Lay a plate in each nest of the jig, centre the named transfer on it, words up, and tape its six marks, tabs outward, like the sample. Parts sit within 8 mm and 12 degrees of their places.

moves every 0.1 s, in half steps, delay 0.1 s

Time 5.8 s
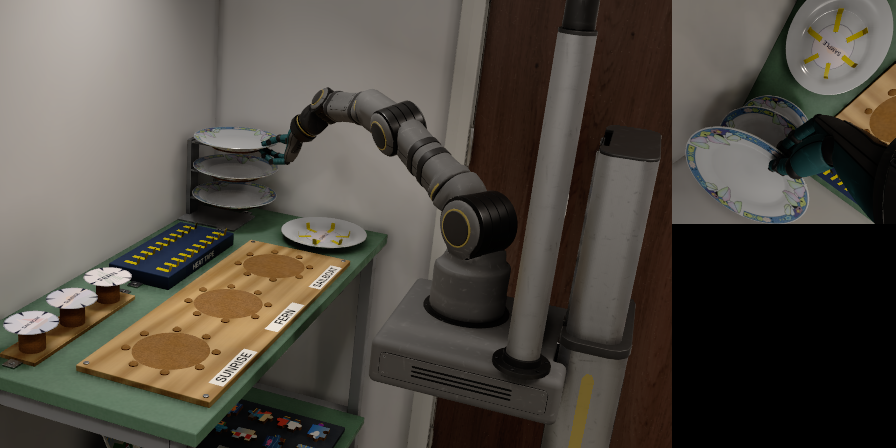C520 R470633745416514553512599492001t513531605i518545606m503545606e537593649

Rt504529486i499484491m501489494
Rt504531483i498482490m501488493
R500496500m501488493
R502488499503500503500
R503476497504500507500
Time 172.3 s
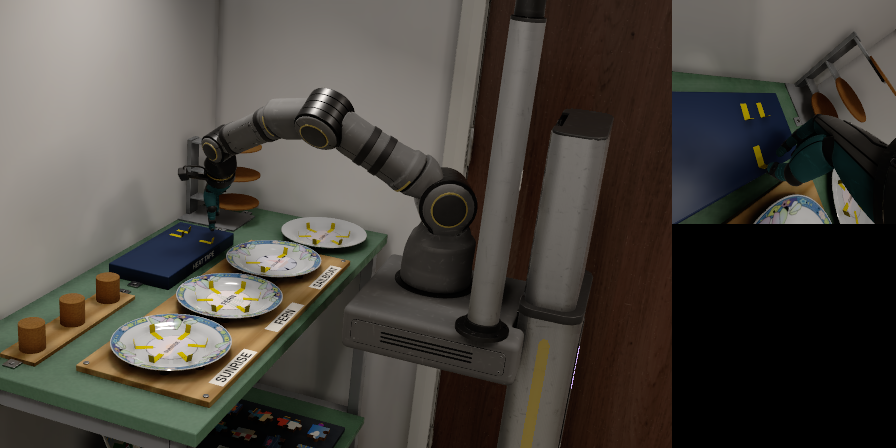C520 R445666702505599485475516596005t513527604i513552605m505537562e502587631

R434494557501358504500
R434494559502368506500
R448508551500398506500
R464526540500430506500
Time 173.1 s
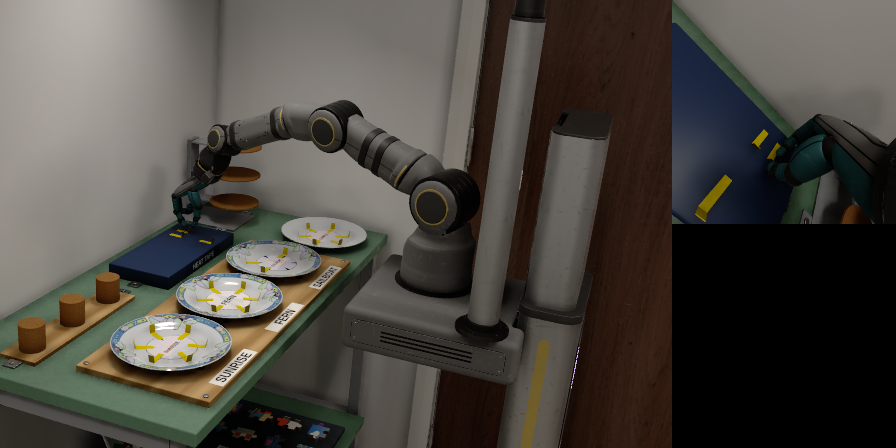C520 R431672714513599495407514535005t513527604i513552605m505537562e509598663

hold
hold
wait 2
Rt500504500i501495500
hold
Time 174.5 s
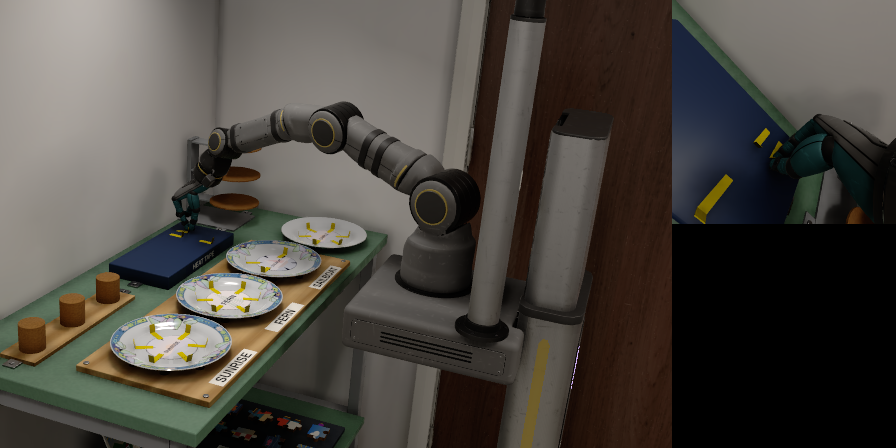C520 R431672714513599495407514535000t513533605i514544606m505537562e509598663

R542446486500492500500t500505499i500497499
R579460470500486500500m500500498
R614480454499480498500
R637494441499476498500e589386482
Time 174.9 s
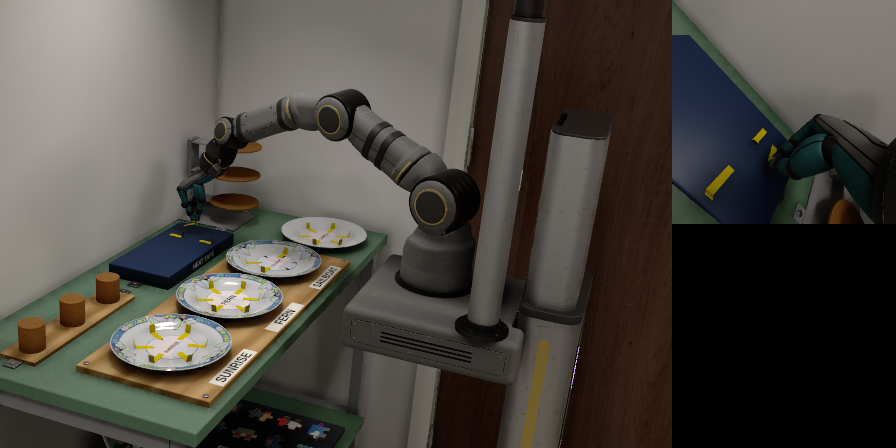C520 R436666712513599496406514532000t513533604i514543605m505537559e512589662

R649500433499474498500e597396482
R653502432500472500500e603408482
R655504431500472500500
R655504433499472498500
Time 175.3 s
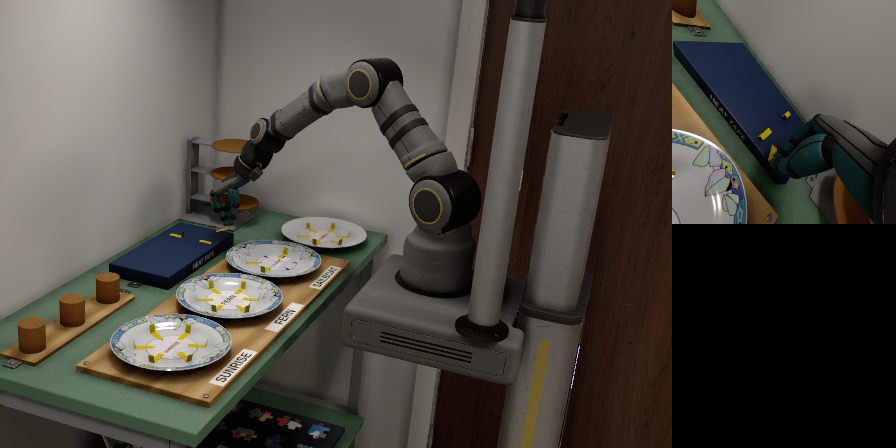C520 R457665704513599498403513520000t513533605i514543605m505537559e526573659

R655506433499472498500
R652506434498472499500
R637514441498476499500
R612530454498480499500
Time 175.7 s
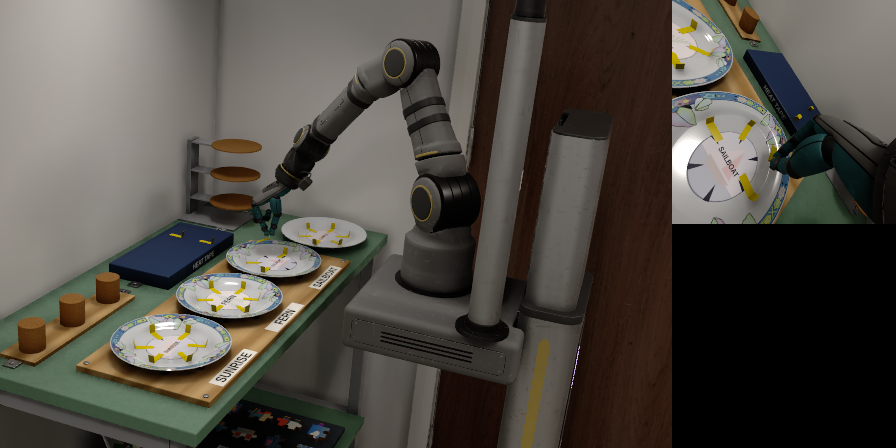C520 R480666694513599500401513506000t513533605i514543605m505537559e542563656

R579544470
R549550483
R527544494
R515536500
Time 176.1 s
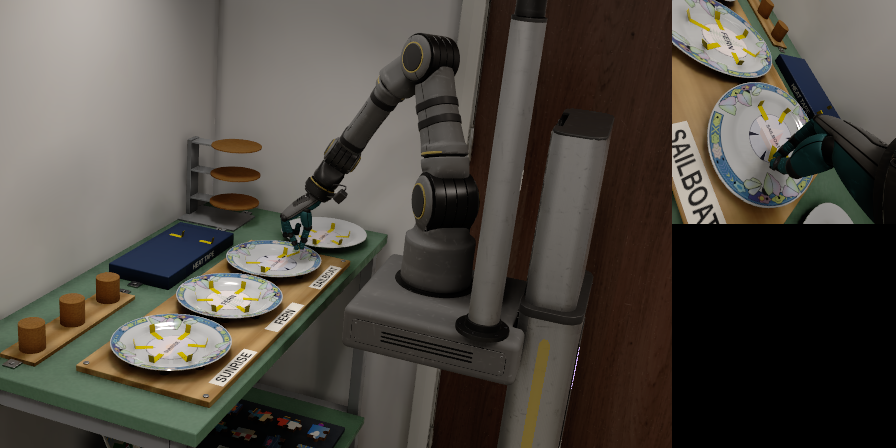C520 R495672688514599500401514498000t513533605i514543605m505537559e549562657

R508524500
R504516501
hold
hold
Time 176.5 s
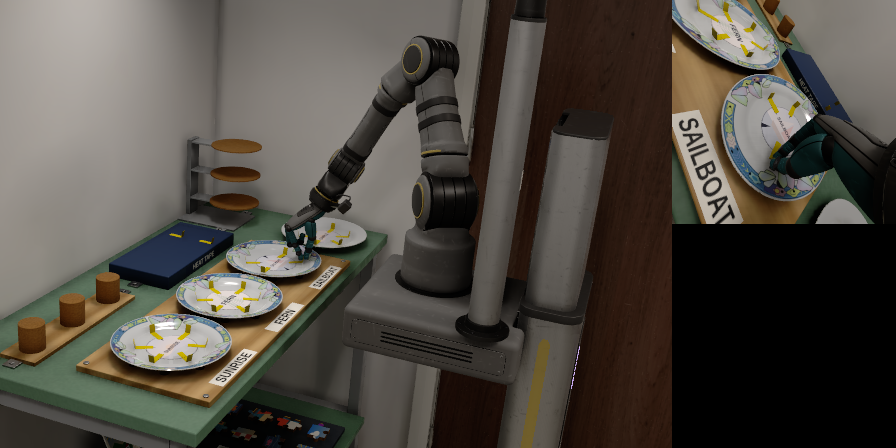C520 R496675688514599500401514497000t512533605i514543605m505537559e549563659

hold
hold
hold
hold
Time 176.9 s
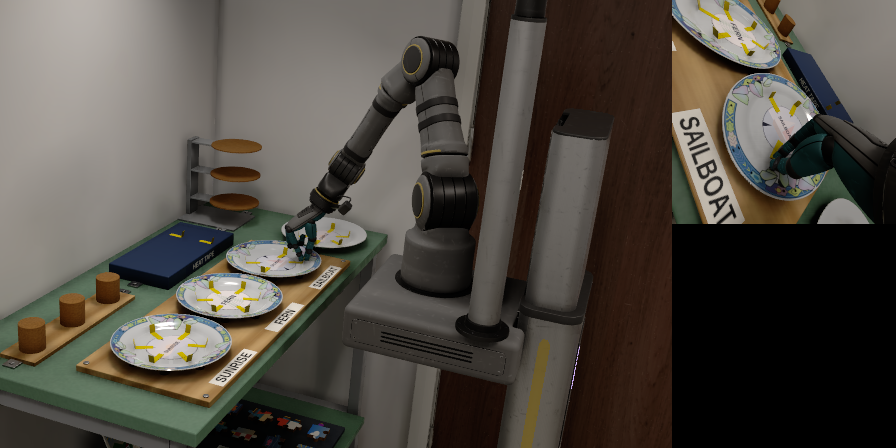C520 R496676688514599500401514497000t512533605i514543605m505537559e549563659

R498500501
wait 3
Rt501503499i501497499
Rt500501500i500499500
Rt500499500i500501500
Rt500499500i500501500
Rt500498500i500502500
R500498500t500498500i499504501
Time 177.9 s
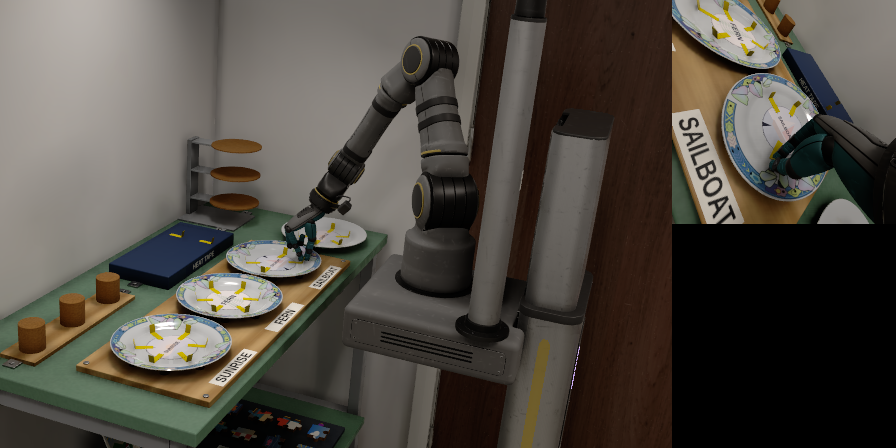C520 R496676688514599500401514497000t512531605i514542605m505537559e549563659

R500488500t500494500i498512501m500500501
R498476501t500493499i498513499m500500502
R490456503t500495499i499509499m500500503
R475440507500504500500t500500499i500503498
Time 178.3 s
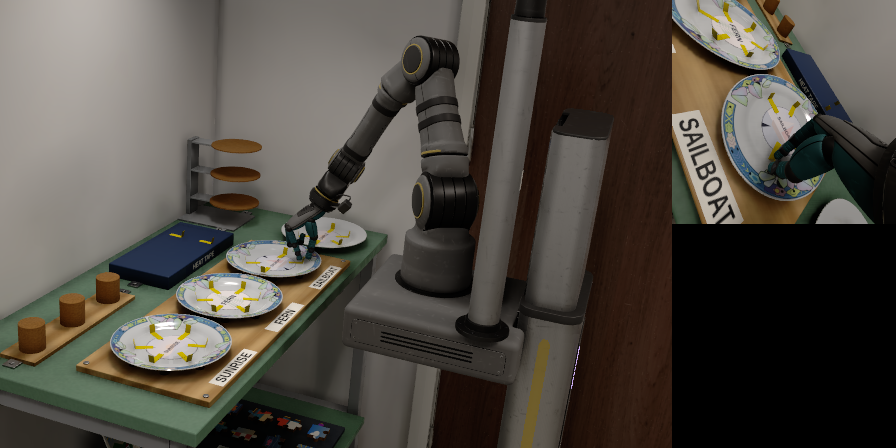C520 R496675688514599500401514497004t512527605i513550607m505537560e549562658

R438446516500512500500t500502500
R399464526500522500500i500499500
R364482534500530500500
R345492540500534500500
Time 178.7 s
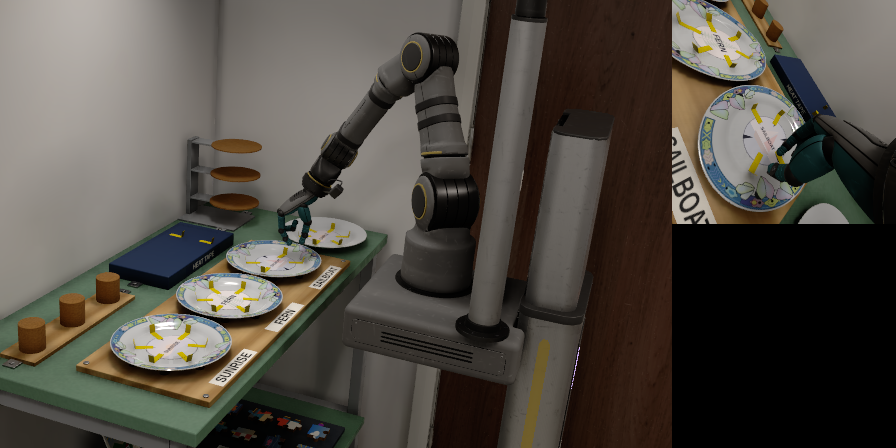C520 R490667690514599499401514502006t512526604i513552605m505537562e547561654

R337496540500536500500m500500501
R335496541502536501500
R342498537502536501500
R356502534502532501500
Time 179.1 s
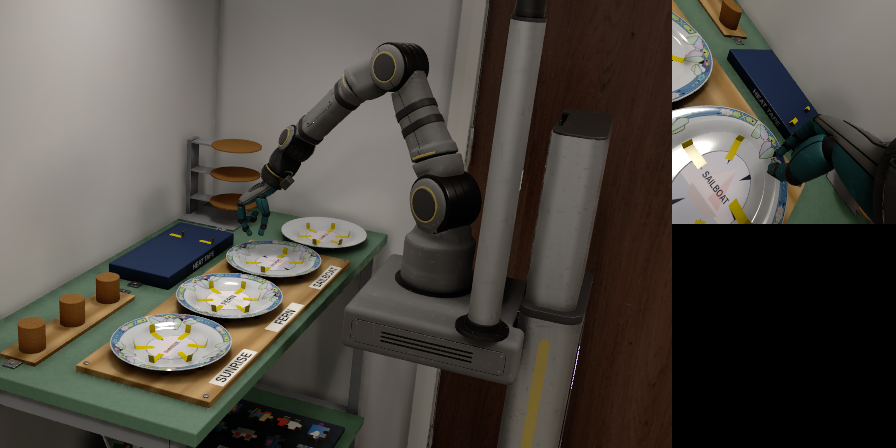C520 R467666695514599496403515519005t512527604i513552605m505537562e533567656

R390518524502524501500
R428534517502516501500
R463542509
R485540505
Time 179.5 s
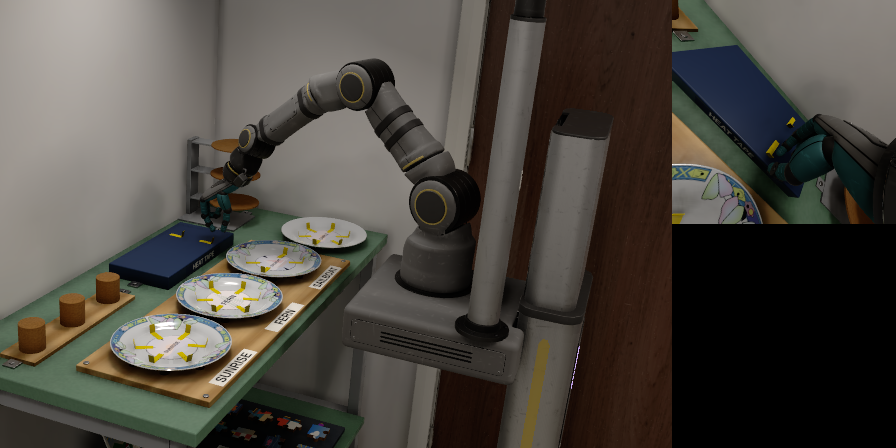C520 R448668699514599495407515533005t512527604i513552605m505537563e519575655

R494530502
hold
R501508502500500500500
hold
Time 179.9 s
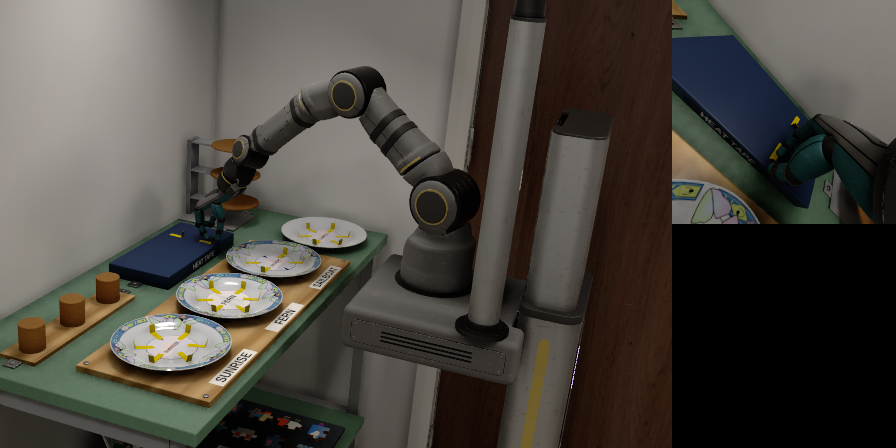C520 R446673700513599495407514534005t512527604i513552605m505537563e517579656

hold
hold
R500498500
hold
R500496500
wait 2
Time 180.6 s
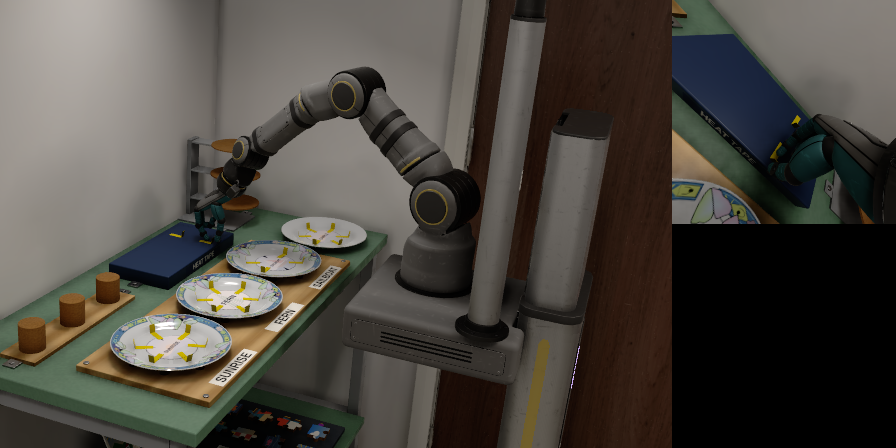C520 R446673700513599495407514534005t512527604i513552605m505537563e516579657

hold
Rt500502500i500499500
Rt500505500i500496500
hold
Rt500504500i500496500
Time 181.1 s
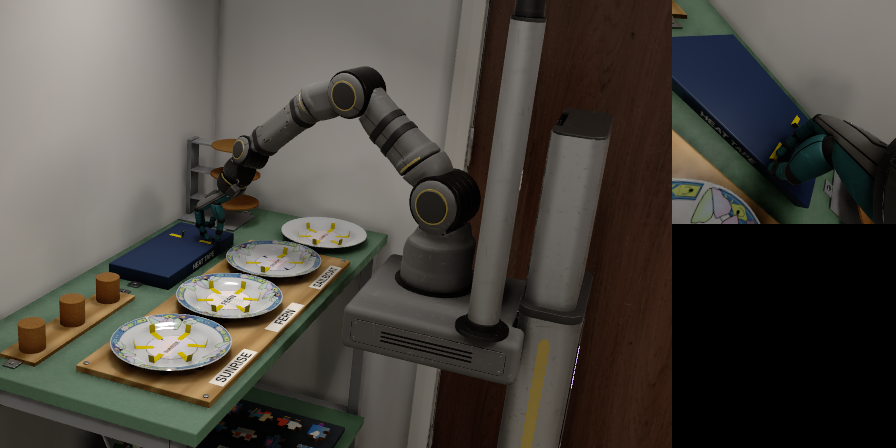C520 R446673700513599495407514534003t512528604i513551605m505537563e517579656

Rt501500500i500496500
Rt500499500i500496500
Rt500498500i500496500
Rt500501500
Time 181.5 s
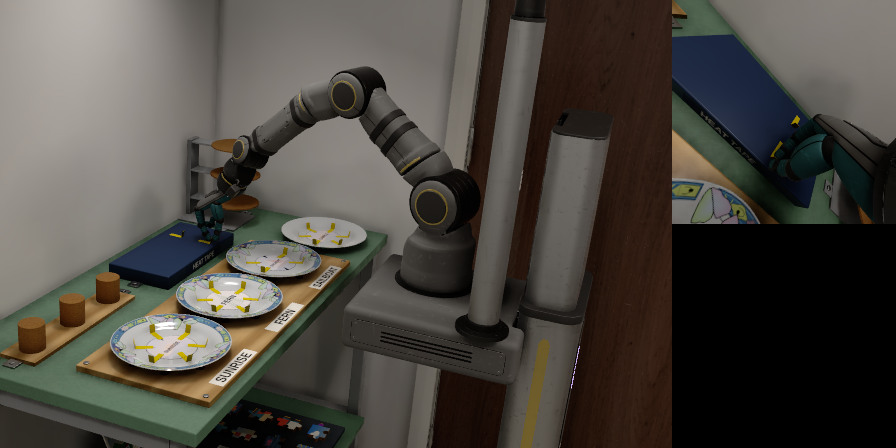C520 R446673700513599495407514534000t513531604i514546605m505537563e517579656

R500498500t500504499i500497499m500500498
R500488500t500505499m500500497
R502476499500498500500
R508456498500486500500i500498499m500500498
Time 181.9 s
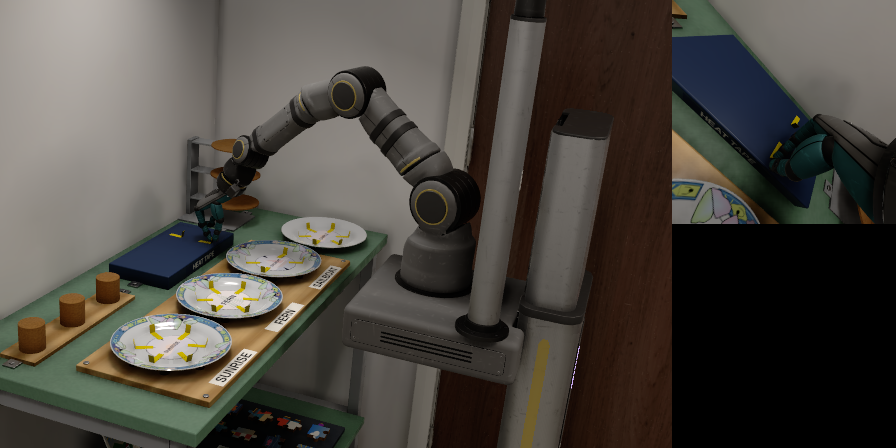C520 R446673700513599495407514534000t513532604i514544605m505537561e517579656

R516444497500468500500m500500498
R529454493500434500500
R541472492500402500500
R547488490498376501500e544518564
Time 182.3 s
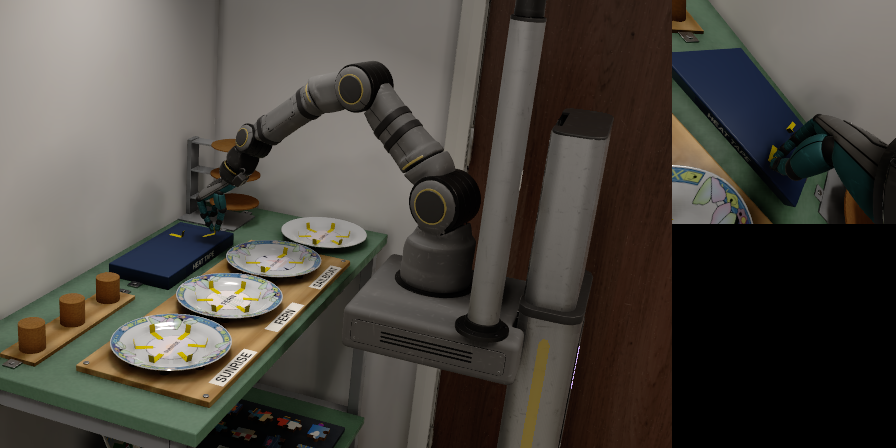C520 R448666699514599497404514522000t513533604i514544605m506537559e521576657

R551496489498364501500
R551500489498358501500
R551502489499354502500
R552502491498354501500
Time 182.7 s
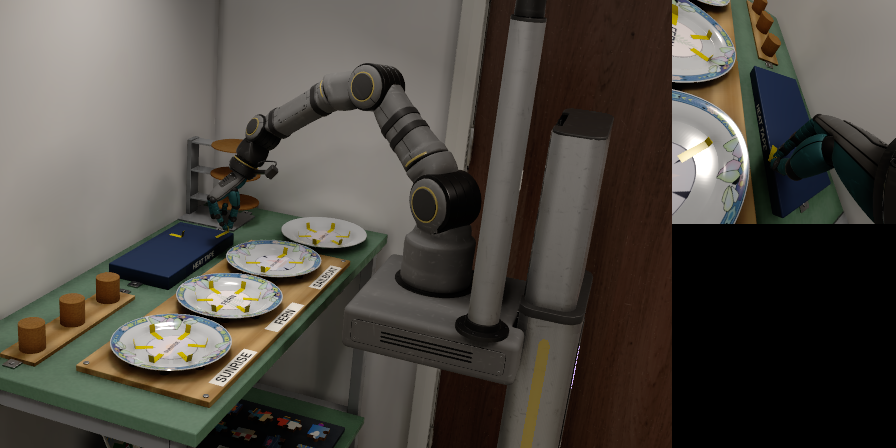C520 R455665698514599506410515459000t513533604i514544605m506537558e526579667

R552502491498354501500
R552502491498356501500
R553504490498356501500
R556504492498356499500
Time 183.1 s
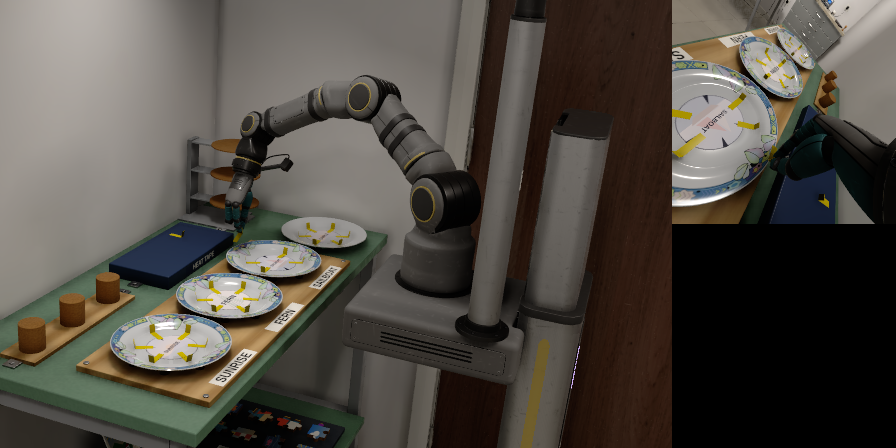C520 R462665697505599513462514408000t513533604i514544605m506537558e525586672

R556506492499362498500
R548522492499384498500
R538538493499414498500
R522548498499448498500
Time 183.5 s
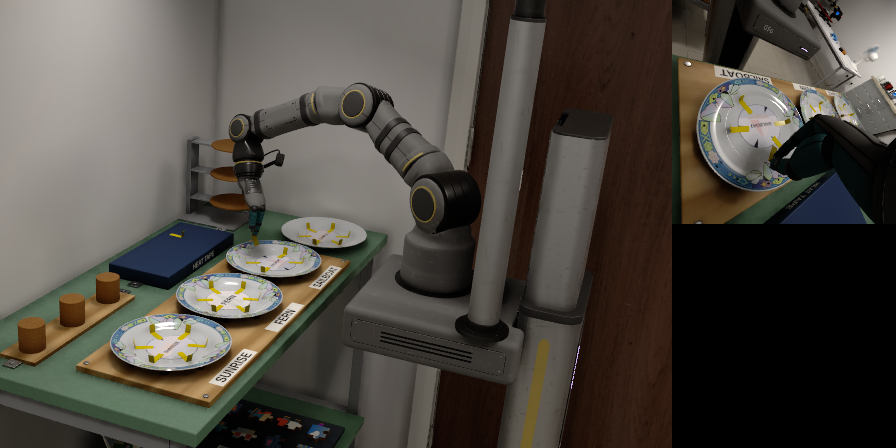C520 R470666696495599513531514406000t513533604i514544605m506537558e522590672

R509548503
R498538507500488500500
R494530508
R493518506
